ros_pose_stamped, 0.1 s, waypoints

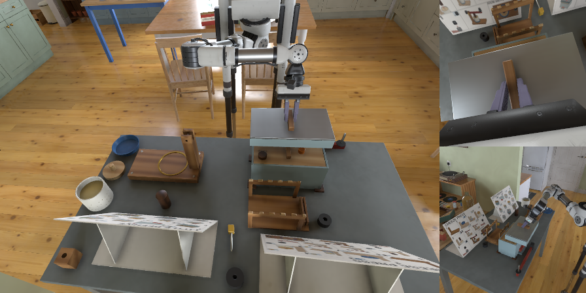R 637 153 244, 45 1 -89, 2 -100 0, 20. Base. Camera 1338 29 848, -66 -15 -74, -14 99 -8
pose: {position: {x: 0.6371, y: 0.1527, z: 0.2439}, orientation: {x: -0.972, y: -0.010, z: -0.233, w: 0.002}}
gripper: {position: 0.0197}
base: {forward: 0.0000, left: 0.0000, turn_left: 0.000}

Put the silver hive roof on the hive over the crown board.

pose: {position: {x: 0.6768, y: 0.1582, z: 0.2439}, orientation: {x: -0.972, y: -0.011, z: -0.234, w: 0.002}}
gripper: {position: 0.0000}
base: {forward: 0.0000, left: 0.0003, turn_left: 0.000}
